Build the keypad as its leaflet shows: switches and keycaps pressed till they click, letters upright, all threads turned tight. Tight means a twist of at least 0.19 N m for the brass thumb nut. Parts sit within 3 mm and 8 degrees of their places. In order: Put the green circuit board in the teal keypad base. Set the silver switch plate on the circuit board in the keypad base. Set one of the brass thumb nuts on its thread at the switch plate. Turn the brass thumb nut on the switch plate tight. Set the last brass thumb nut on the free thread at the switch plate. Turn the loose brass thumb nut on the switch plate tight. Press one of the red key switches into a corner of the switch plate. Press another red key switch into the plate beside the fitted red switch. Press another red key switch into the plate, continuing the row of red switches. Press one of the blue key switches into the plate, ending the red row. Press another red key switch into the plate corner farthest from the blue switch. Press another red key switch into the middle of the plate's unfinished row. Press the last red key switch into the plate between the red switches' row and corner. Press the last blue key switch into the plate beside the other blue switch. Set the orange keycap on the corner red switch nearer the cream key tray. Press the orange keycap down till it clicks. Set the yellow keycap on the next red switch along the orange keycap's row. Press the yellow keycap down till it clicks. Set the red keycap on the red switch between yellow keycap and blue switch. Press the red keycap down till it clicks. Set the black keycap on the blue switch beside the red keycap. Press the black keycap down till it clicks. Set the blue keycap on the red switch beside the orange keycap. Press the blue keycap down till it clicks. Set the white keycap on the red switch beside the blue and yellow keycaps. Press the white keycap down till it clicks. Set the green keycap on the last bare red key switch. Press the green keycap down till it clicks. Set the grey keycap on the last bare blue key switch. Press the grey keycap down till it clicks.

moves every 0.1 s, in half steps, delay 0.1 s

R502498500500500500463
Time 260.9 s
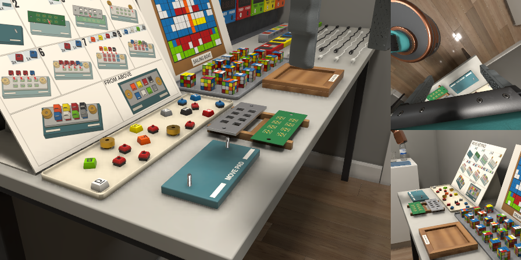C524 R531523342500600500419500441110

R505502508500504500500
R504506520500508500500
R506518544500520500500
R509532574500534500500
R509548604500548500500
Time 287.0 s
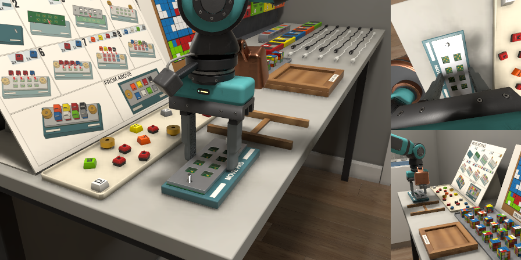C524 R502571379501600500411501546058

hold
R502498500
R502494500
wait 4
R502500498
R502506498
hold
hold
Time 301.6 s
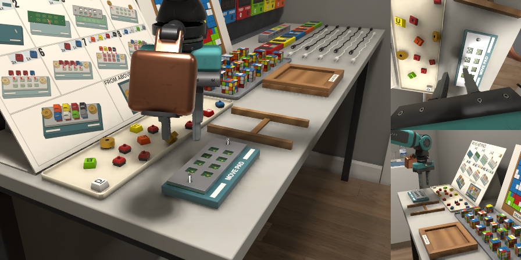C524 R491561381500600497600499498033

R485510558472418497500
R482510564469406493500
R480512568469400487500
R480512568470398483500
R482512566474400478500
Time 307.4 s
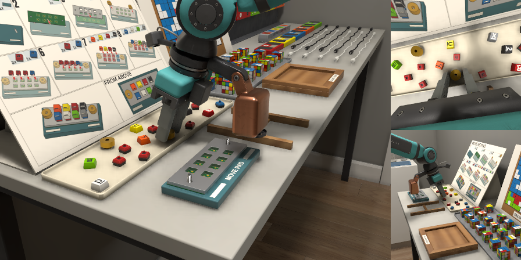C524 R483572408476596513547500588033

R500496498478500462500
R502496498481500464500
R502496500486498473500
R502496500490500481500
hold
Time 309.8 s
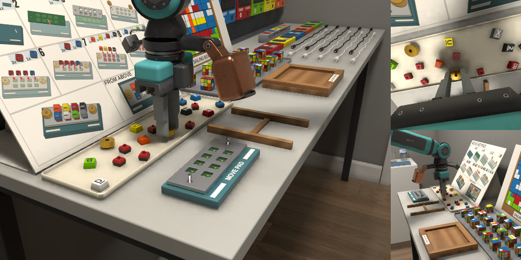C524 R484570407500600500547500588023

R518442432500536500500
R525456403500552500500
R531474381500564500500
R534492366500572500500
R536502362498574502500
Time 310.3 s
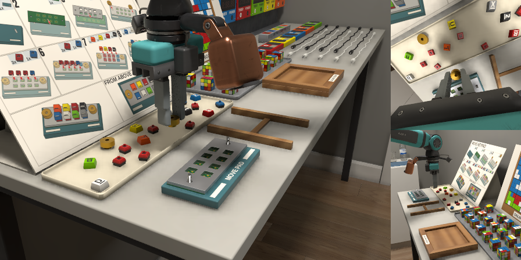C524 R487561394500600501568499573023

R534508368498570502500
R531510381498562502500
R524508407498548500500
R518506434498534500500
R511502463498520500500
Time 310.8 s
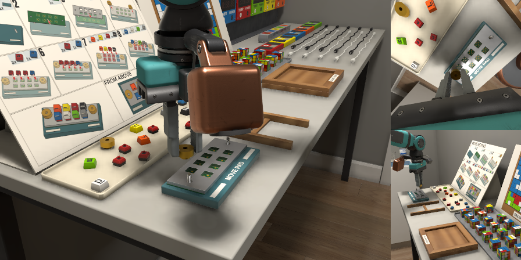C524 R493562367500600501594500533023

hold
hold
R504496498
hold
hold
hold
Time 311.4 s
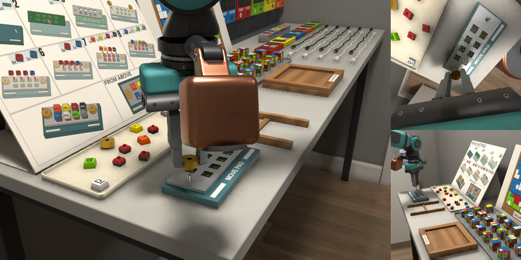C524 R494563364500600500596500527023

R502502500
R502506500
R502508500
R502508500
R502510500
R502512500
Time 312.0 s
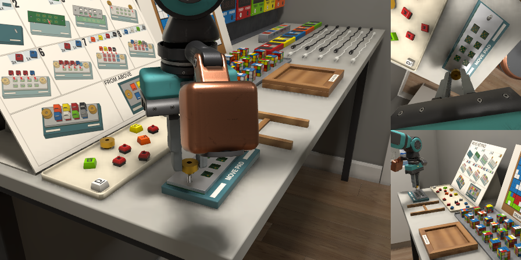C524 R494565364500600500596500527023

R502510500
R502506500
hold
R502500500
R502502500
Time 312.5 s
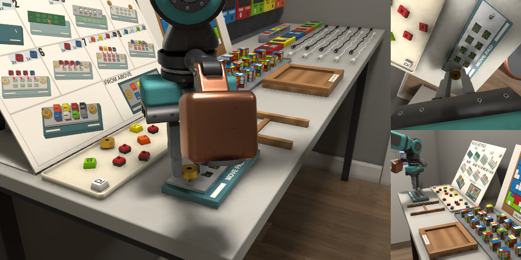C524 R494567364500600500596500527023

R502502500
R502502500
hold
hold
R502500500500546500504
R502498500500592500500
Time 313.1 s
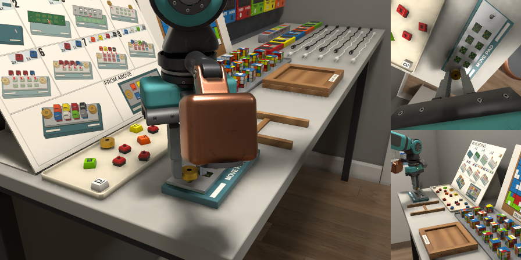C524 R494567364500600500597500523023

R502498500500628500500
R502498500500642500500
R502498500500644500500
R502498500500646500500
R502498500502646500500
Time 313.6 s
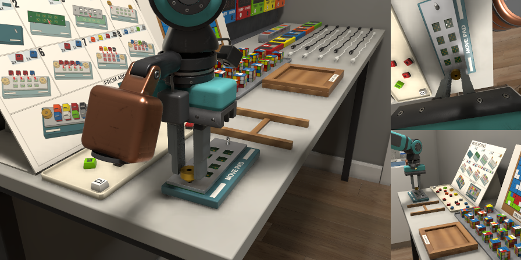C524 R494567364501600500576499435022

R502498500502648500500
R502498500502646502500
R502498500502646502500
R502498502502646502500
R502498502502648500500
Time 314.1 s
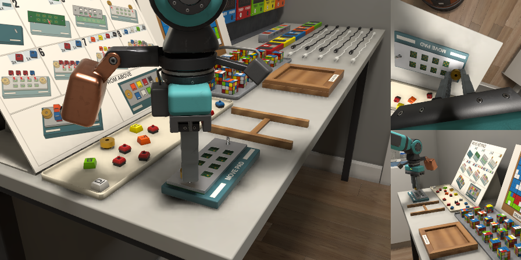C524 R494567364500600499486499401022

R502498502502648500500
R502498502502648500500
R502498502502646500500
R502498502502646500500
R502498502502646500500
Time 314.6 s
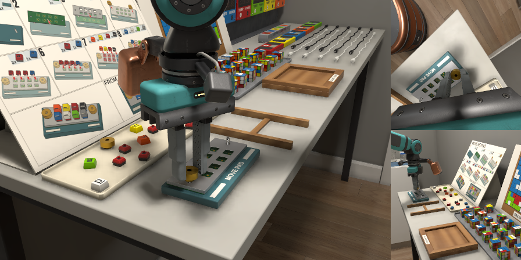C524 R494567364500600499408499460022

R502498502502648500500
R502498502500648498500
R502498502500648498500
R502498502500646498500
R502498502500642498500
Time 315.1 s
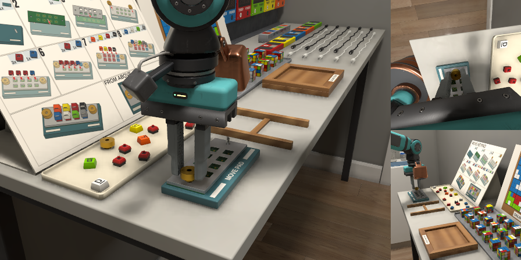C524 R494567364499600500418500557022

R502498502500616498500
R502498502500582500500
R504498502500546500500
R504498502500522500500
hold
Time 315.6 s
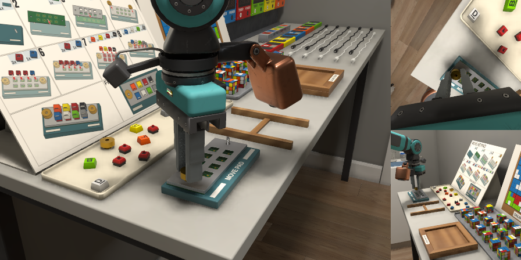C524 R494567364499600500461500592022

hold
hold
hold
R504498502500500500510
hold
hold
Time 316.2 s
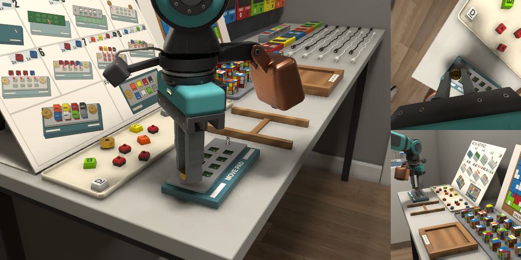C524 R494567364499600500462500593033

hold
R502498500502474500500
R502498498502432500500
R502498498500392500500
R502498498500368500500
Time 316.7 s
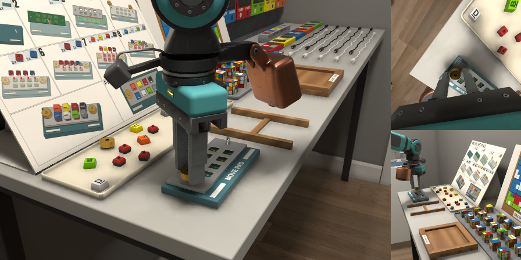C524 R494568364500600500445500583032

R502498500500358500500
R502498500500354500500
R502496500500352500500
R502496500500352502500
R504498500500352502500
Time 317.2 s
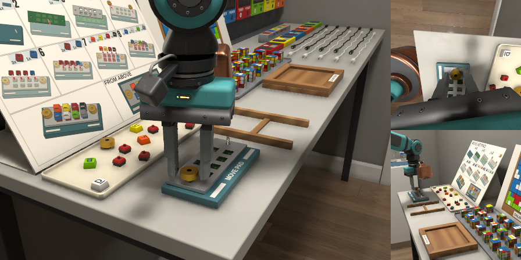C524 R494568364500600500400500501032

R504498500500354502500
R504498500500354502500
R502498500500354500500
R502498500500352500500
R502498500500352500500
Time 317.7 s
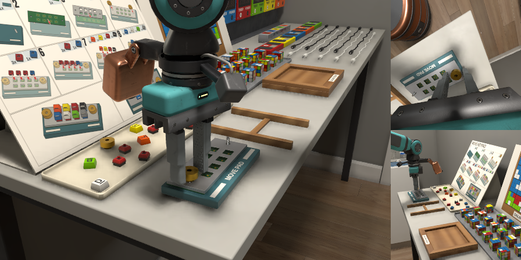C524 R494568364500600500447500415032

R502498500500352500500
R502496500500354500500
R502496500498354500500
R502498500498354500500
R502498500498354500500
